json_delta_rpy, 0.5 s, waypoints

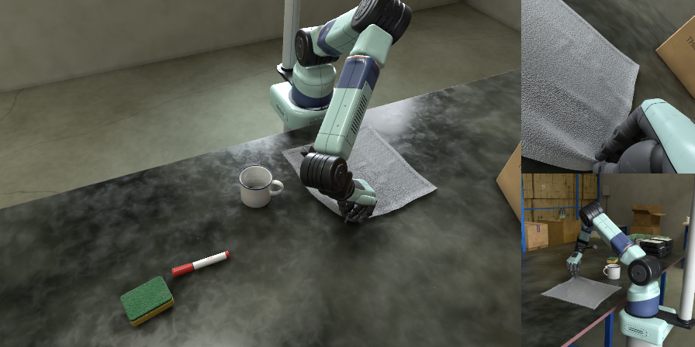R 531 -166 36, 0 0 -100, -7 100 0, 0, tips 15 36 126, 20 50 125, 4 49 125, -13 47 121, -27 49 109. Camera 1011 -604 803, -64 27 -72, 38 92 0

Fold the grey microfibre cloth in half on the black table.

{"arm": {"position": {"x": -0.5, "y": 5.5, "z": 6.0}, "rotation": {"roll": -1.3, "pitch": -0.5, "yaw": 0.0}, "thumb": {"thumb_x": 2.6, "thumb_y": 25.4, "thumb_z": -9.8}, "index": {"index_x": -0.4, "index_y": -13.3, "index_z": -5.0}, "middle": {"middle_x": 0.3, "middle_y": -4.6, "middle_z": -2.2}, "ring": {"ring_x": 0.0, "ring_y": -0.1, "ring_z": 0.0}, "little": {"little_x": 0.1, "little_y": 0.7, "little_z": 0.0}}}
